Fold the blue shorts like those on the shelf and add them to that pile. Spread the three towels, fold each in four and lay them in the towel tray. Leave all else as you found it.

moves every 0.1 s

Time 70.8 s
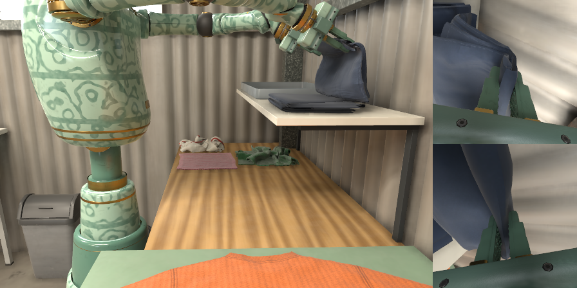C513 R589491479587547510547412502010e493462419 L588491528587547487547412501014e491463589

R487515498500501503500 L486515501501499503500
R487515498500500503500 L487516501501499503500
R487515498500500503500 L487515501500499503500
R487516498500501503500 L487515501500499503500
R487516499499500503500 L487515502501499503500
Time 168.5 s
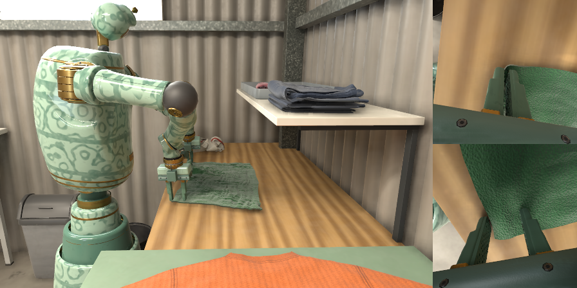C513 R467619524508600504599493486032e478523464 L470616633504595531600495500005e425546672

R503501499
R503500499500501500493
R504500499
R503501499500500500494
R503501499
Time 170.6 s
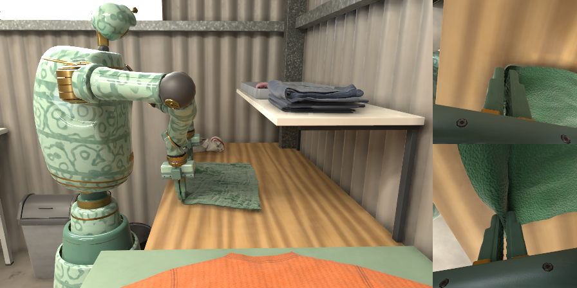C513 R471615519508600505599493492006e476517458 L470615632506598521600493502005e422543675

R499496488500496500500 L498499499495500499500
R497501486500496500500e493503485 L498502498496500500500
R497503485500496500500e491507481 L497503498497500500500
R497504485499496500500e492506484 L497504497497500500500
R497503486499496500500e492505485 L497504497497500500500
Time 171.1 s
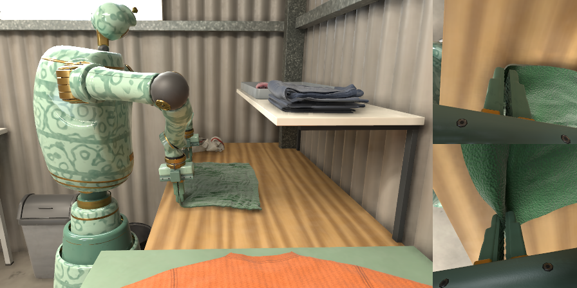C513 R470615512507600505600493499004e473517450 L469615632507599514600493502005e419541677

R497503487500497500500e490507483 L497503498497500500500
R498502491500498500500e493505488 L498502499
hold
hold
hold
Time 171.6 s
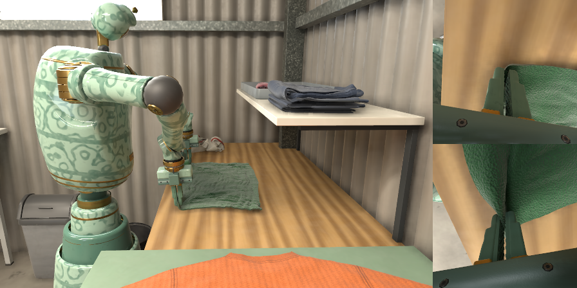C513 R469616507507600505600493502004e470519445 L468617631507599511600493502005e418541677

hold
R500498500 L500498500
R503490500 L503491500
R505482500 L506482500499500499500
R506479500500500499500 L507479500
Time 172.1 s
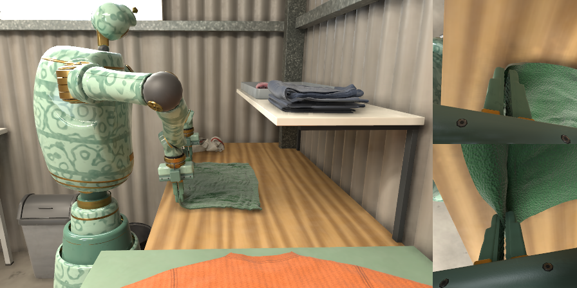C513 R471612507507600505600493502004e469516444 L469613631507599510600493502005e418539678

R507480500 L508479499500500499500
R512481500500499498500 L513481499500500498500
R517482499500500498500 L518482499500500498500
R519482499500500498500 L521483499500500497500
R520483499500500497500 L522484499499500497500
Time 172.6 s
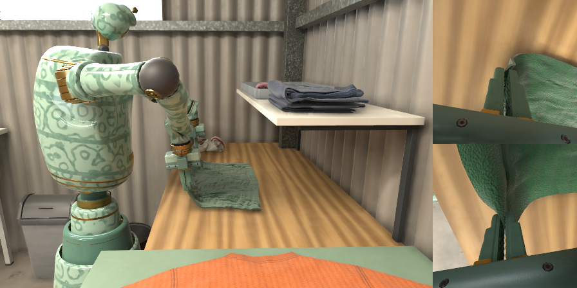C513 R477603507510599505599490502004e468508442 L476603631510599510599490502005e422537677

R523486499500500496500 L525486500499500497500
R527489499500500496500 L528488499500500496500
R528490499500500496500 L530490499500500495500
R528491498500501496500 L530491499499500495500
R525494498500501496500e502494505 L527494499499501496500
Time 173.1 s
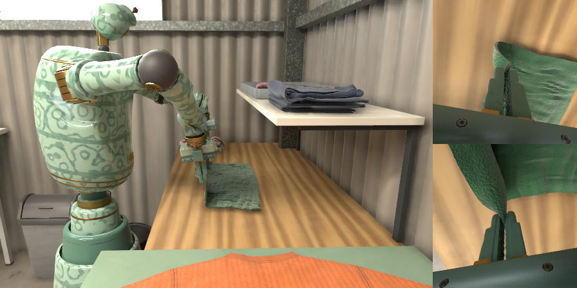C513 R492595507517598505599483501004e468505442 L493596630517598509599483501005e429539674

R522497499500500496500 L524497499499501497500
R520499499500500496500 L522499499500500497500
R520499499500500497500 L522499499500500496500
R520499499500500497500 L522499499499500496500
R521500499500500497500 L523500499499500496500
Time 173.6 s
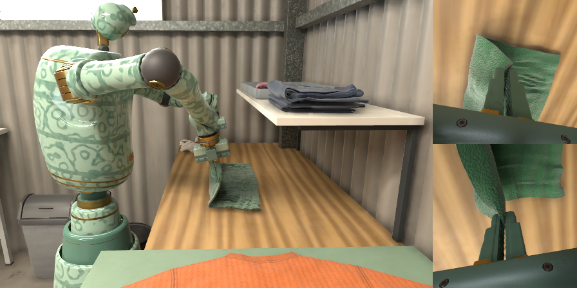C513 R503595507522597506598478501004e469504445 L504596630521597508598478501005e435542670

R524503499500501496500 L526503499500501496500
R526506499500501496500 L529506499500501496500
R527508498500500496500 L530508499499500496500
R527508498499500495500 L530508499499500495500
R524511499 L526511499499501495500
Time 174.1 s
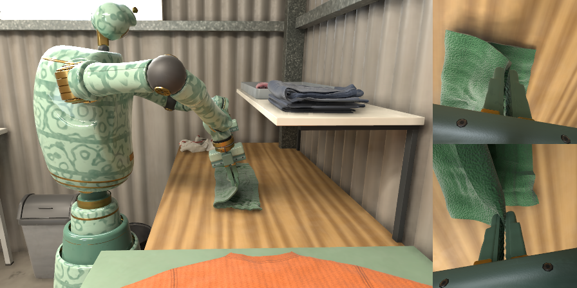C513 R519598506528596505596472500004e472508449 L521599630528596506596472500005e443546663

R520514499500500497500 L522514500500501496500
R519515499500500496500 L521516500500500496500
R518515499500500496500 L520516499499500496500
R514517499 L515517499
R509519499500500498500 L509519500500500498500
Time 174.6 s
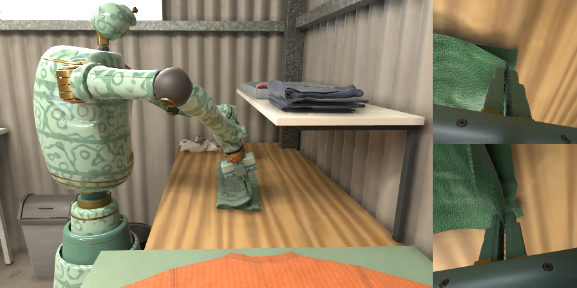C513 R528606506532594505595468500004e474516454 L532607630532594505595468499005e448551655

R506520499 L507520500
R505518499500500498500 L506518499500500498500
R503511500 L504511500
R501503500
hold
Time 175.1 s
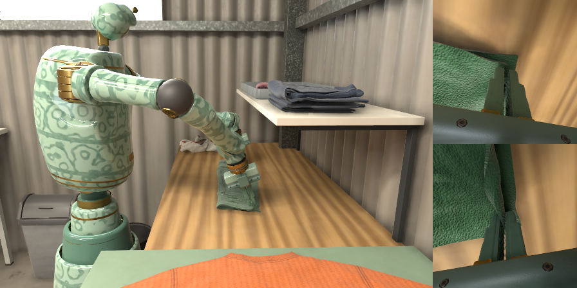C513 R531615506534594505594466500004e475521456 L535616629534594505594466499005e449554652

hold
hold
R502499500 L502500500
R504499500500501499500 L504499500500500499500
R505499500 L506499500500500498500
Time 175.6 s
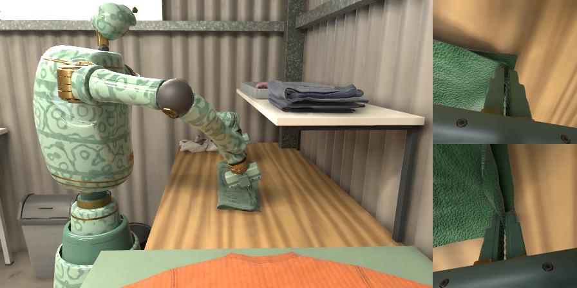C513 R532615506535594505594465499004e475521456 L536616629535594505594465499005e449554651

R505499500500500499517 L506499500500500499517
R506498500 L507498500
R508496500500500499525 L508496500500500499525
R511495500500500498500 L511495500500500498500
R514495500500500498500 L514495500500500498500
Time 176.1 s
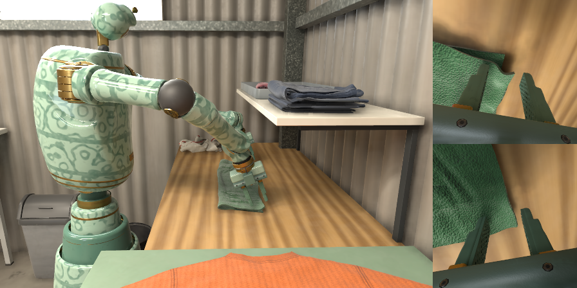C513 R537613506536593505593464499040e476522458 L541615630536593505593464499040e452553649

R515496500500500498500 L515496499500500497500
R513495500500500498500 L513495500500501498500
R502485499 L502484501501505499500
R491475499500500501500 L491475502502509501500
R491481499 L490481502
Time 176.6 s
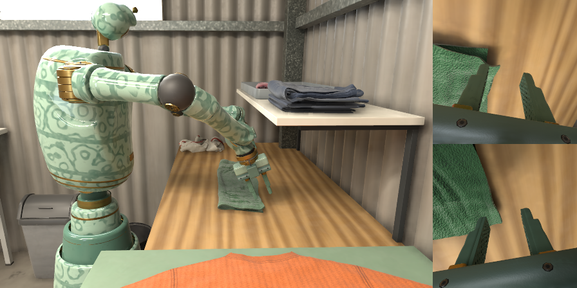C513 R539606506538593505593462499040e476518457 L543607630538592503592462491040e454550649

R496493499 L496493500500502501500
hold
hold
R492497496500499501500e498493495 L495499501502507500500
R484495492500499502503 L491499502504514501503
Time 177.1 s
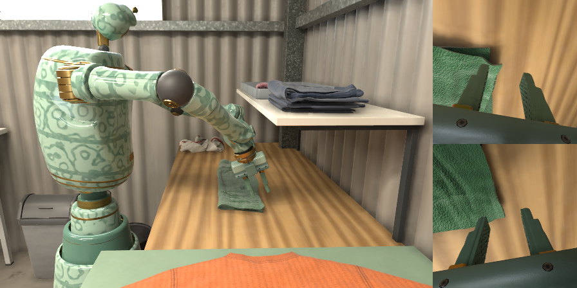C513 R538605505537593505593463500040e475516456 L543606630537593502592463486040e453550651

R482494491500499502500 L490499502505517502500
R482495491500499503500 L491499501505517502500
R483495491500499503500 L491499501504517502500
R482495491500499503500 L490499502504517501500
R482495491500500503500 L490498502504516501500
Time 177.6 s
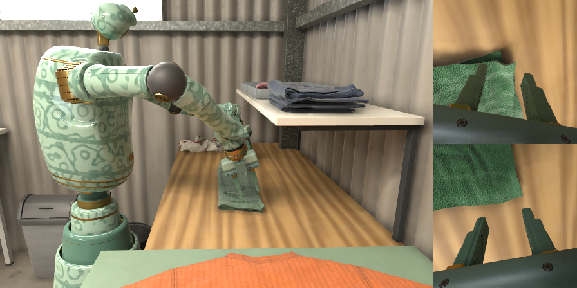C513 R527602499532595505595468501043e472511448 L537606631534594499582470451043e450549655

R482495490500500503500 L490498501504516502500
R483495490500499503500 L491499502505517502500
R483495491500499503500 L491499502505517501500
R483495493500499503500 L491501501504516501500
R484495495500500503500 L492503500503516501500
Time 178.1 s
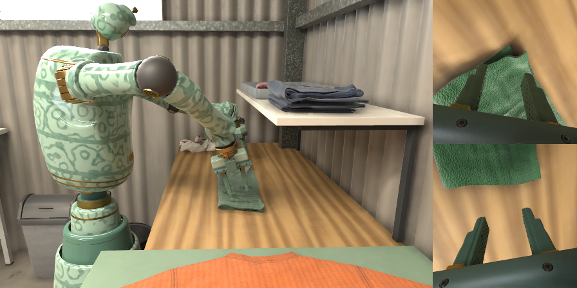C513 R518599494527596506596473503043e467508441 L532606632531595497563477426043e447548658

R484496496500500503500 L493504500503516500500
R485495497500500502500e493499491 L493504500503516500500
R485495496499500502500e492503489 L492504500503516500500
R484495496499500503500e491504488 L492503500503515500500
R485495496 L493503501503515501500
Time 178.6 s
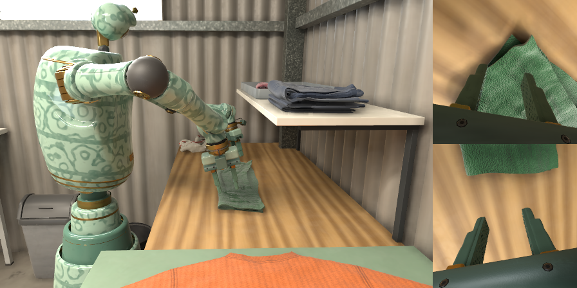C513 R510597492522597505597477503043e463509435 L528608632529596493538482409043e445548660

R485495497500500502500 L493503500503516501503
R484495497500501503500 L492504500503516500500
R485495496500501503500 L493504501503516500500
R485495496499500502500 L493504501503516500500
R486496497499500502500 L493504500503514500500
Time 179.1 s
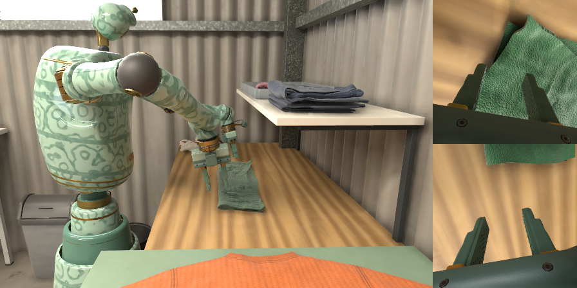C513 R502594490519598504598481502043e459507431 L525611632525596491508488401046e443549661

R491497498 L495502500502508500500
R496499499500500501500 L498500500501503500500
hold
R500500500
R498499499 L500500500500500500500
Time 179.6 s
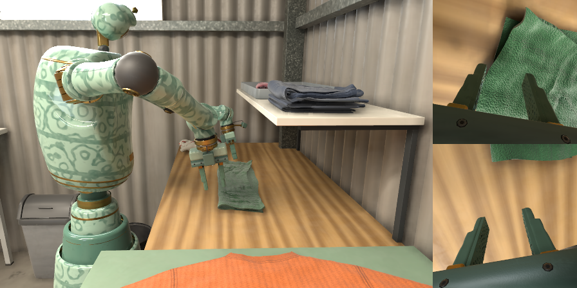C513 R500594489517598504598483502043e458506430 L524611632525596491503490401046e442549662

R485498492499500502500e490503490 L501503500499505500500
R472496484498500504500e480506481 L503506499499510500500
R466496480498500504500e477502481 L503507499499513500500
R466496480498500504500e475502481 L503507499499512499500
R466495481499500506500e472506480 L502508500499507499500
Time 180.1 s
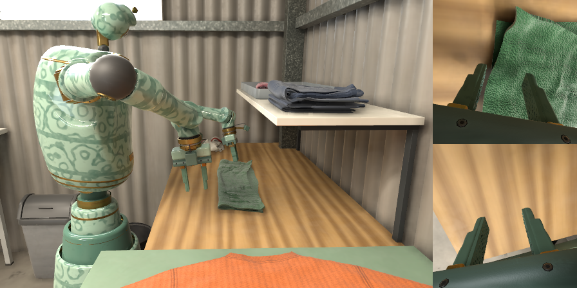C513 R485592480511599501599489503043e448508422 L525615632523596485485488402046e444550660

R466495480499500507500e470507481 L500509500e502501498
R466496480499500507500e468507481 L499509500
R468496482500500507500e470507485 L500508500
R480497489e481506492
R493498496
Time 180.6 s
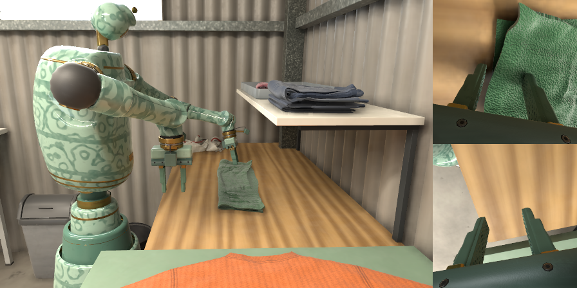C513 R471590471501600501600499503043e433512413 L525619632523596485484488402047e444551658

hold
L499501500
L499501500500500500494
R500500500 L499501499
L499501498500500501488
L499501496
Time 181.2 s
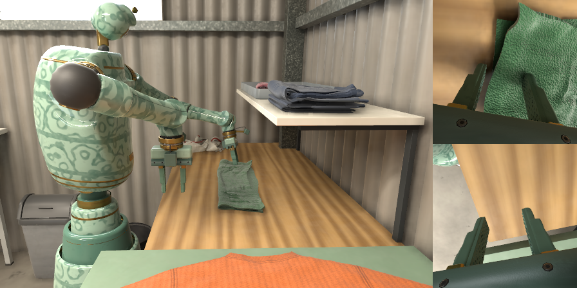C513 R470590471500600500600500503043e432512413 L525619631522596485484488402037e444551658

L499501495500500500482
L499500497
L499501498500500500494
L499501497
L499501496500500500494
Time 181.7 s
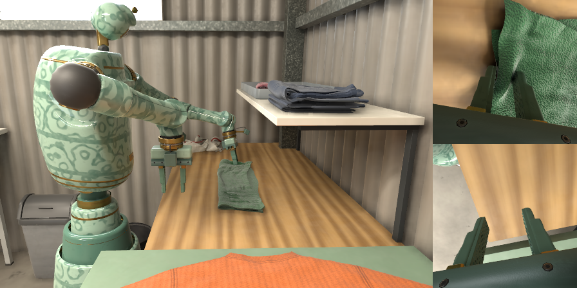C513 R470590471500600500600500503043e432512413 L525619630522596485484488402023e444551658

L499501496
L499502497500500500491
L499502497500500500491
L498502497500500500495
L498502498500500501495
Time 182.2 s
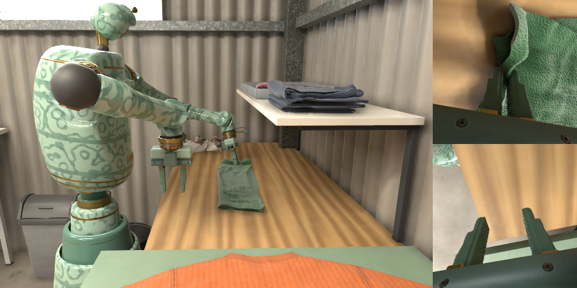C513 R470590471500600500600500503043e432512413 L525619628523596484484488402007e444551658

L499502499
hold
hold
L499493497
L498483494500500499500
